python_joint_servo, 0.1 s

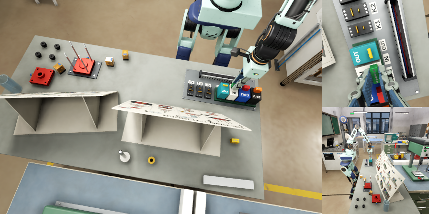R joints -45 29 -35 126 30 34 78, 396 98 105, -1 0 -100, -100 0 1, 15. Torso joints 383. Base. Camera 848 -194 778, -39 -1 -92, -16 98 5
arm.servo_j([-0.788, 0.498, -0.607, 2.205, 0.520, 0.589, 1.361])
arm.gripper.move(0.015)
torso.move(0.383)
base.move(0.000, 0.000, 0.000)

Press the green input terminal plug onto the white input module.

arm.servo_j([-0.791, 0.495, -0.610, 2.204, 0.517, 0.593, 1.364])
arm.gripper.move(0.028)
